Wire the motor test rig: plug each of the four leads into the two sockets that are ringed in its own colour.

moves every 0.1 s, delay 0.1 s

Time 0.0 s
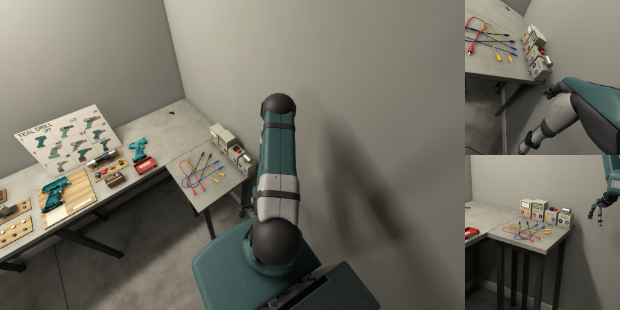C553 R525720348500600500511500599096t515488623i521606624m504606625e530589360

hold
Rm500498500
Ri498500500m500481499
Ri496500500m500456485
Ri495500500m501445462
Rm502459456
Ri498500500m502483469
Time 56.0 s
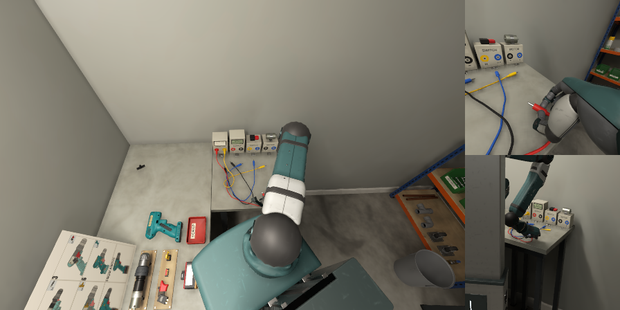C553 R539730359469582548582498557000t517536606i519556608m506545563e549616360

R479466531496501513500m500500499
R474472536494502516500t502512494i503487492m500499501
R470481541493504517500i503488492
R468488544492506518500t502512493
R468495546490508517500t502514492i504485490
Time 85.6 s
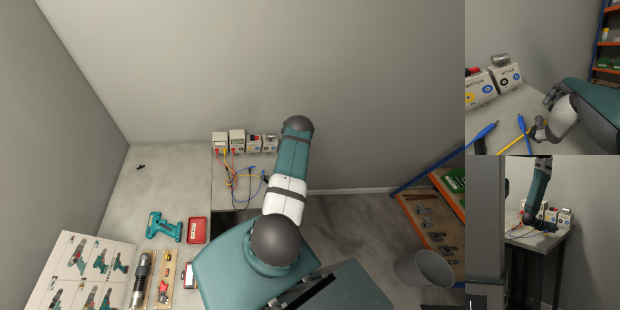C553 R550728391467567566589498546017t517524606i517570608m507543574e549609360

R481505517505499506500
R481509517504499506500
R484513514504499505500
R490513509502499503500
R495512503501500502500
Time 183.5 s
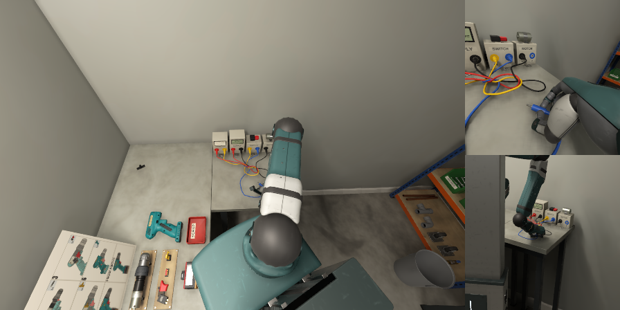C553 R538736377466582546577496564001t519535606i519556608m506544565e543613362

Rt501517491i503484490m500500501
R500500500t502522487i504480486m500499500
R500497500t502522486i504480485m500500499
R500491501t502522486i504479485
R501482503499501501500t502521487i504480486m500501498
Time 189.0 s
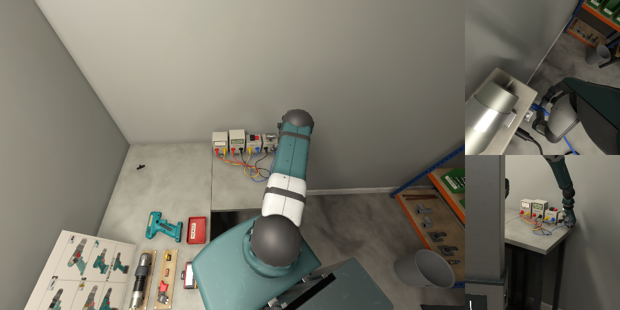C553 R560727429444581519582557498000t518535606i519555608m506546562e547603360

R500500506t504521487i504482488
R500500507t504523485i504481486
R500499508
R499499508i505480485
R499500508500499500500
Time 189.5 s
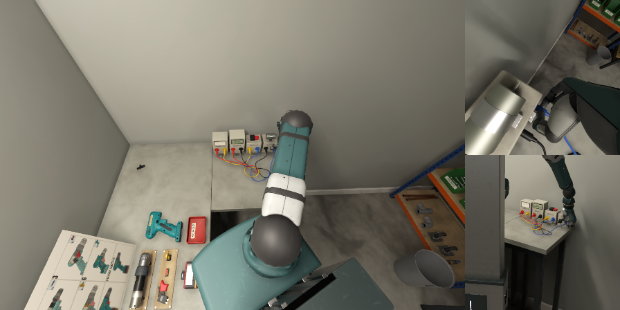C553 R560727431444581519582557499000t518536606i519556608m506546562e547605360

R499499508
hold
R500500506
R501500502t503521486i505479484
R502501499500501500500
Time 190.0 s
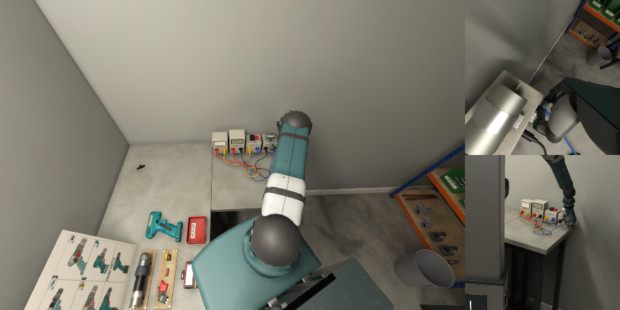C552 R559727432444581518582557499000t517536606i518556609m506546562e547605361

R502501498
R501501497
hold
hold
hold
hold
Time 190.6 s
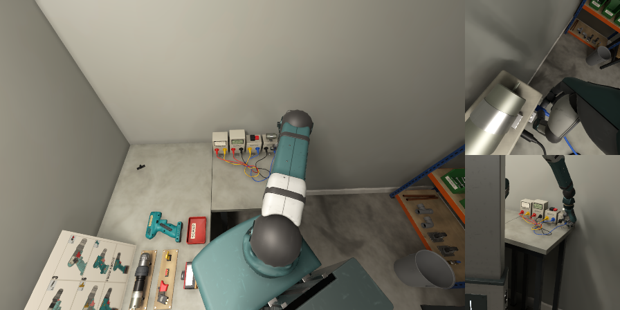C553 R560727431444581519582557499000t518536606i519555609m506546562e547604360

Rt502514492i503487491
R501501498t500503499i500497499
Rt500498500i500501500
Rt500496501i500504500
Rt500493499i499510499m500499502
Rt498482499i498520499m500498506
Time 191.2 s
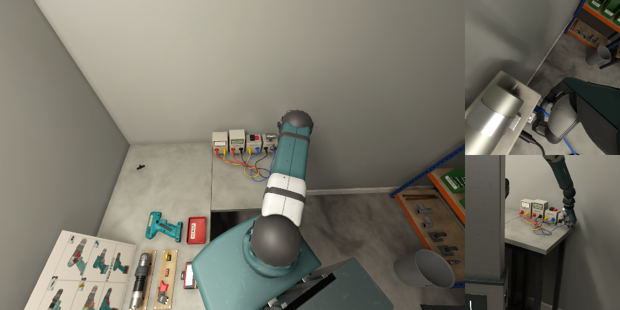C553 R560727430444581519582557499003t518533607i518557609m506546562e547604360

Rt498485499i498515499m500498507
Rt499492500m500499507
Rt500499500m500500506
Rt500501500
hold
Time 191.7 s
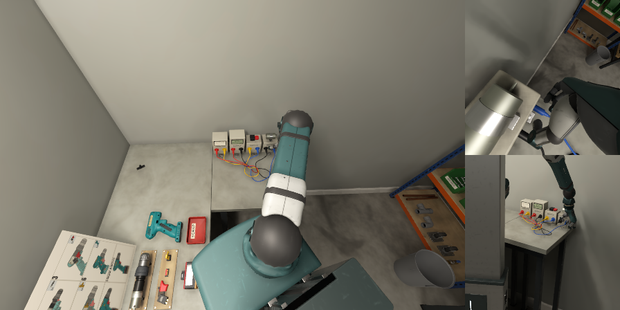C553 R560727430444581519582557498026t516518607i516575607m506543572e547604360

Rm500500501
R500499500
R502496498
R506491496500501500500
R510482492500503500500
R513474486500504500500
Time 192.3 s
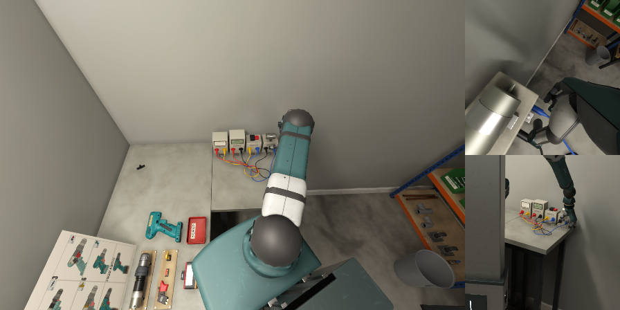C553 R561726430444581519582557498025t516519606i516575607m506543574e548602359

R516465478500504500500
R519460470500505500500
R521458464500506500500
R522457460499507500500
R523457458499507500500
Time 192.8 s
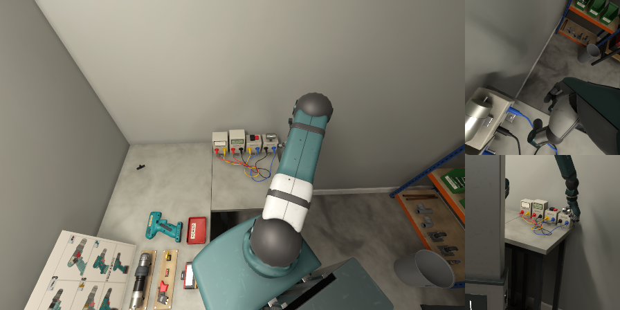C553 R570708418446581525582557491025t516519606i516575607m506543574e552582352

R521461461499507500500
R516470470499506500500
R511481481
R505491491499501500500
hold
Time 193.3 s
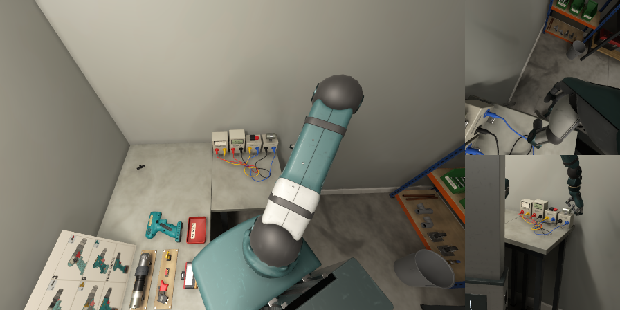C553 R579691401449581530580557483025t516519606i516575607m506543574e555563340

hold
hold
hold
hold
hold
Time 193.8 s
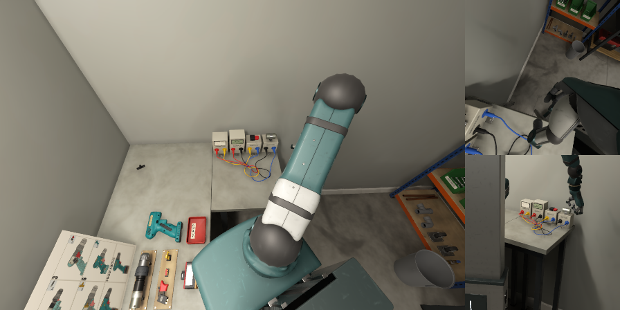C553 R579690400449581530580557482025t516519606i516575607m506543574e555563339

hold
hold
hold
hold
hold
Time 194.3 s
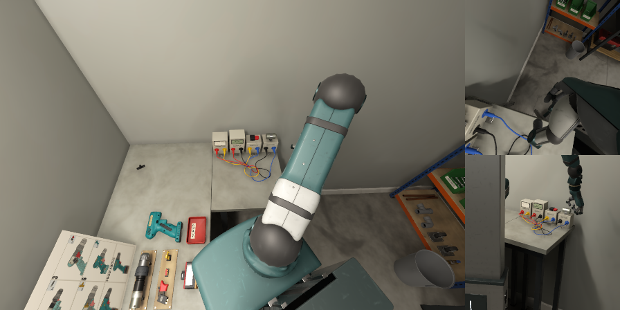C553 R579690400449581530580557482025t516519606i516575607m506543574e555563339

done
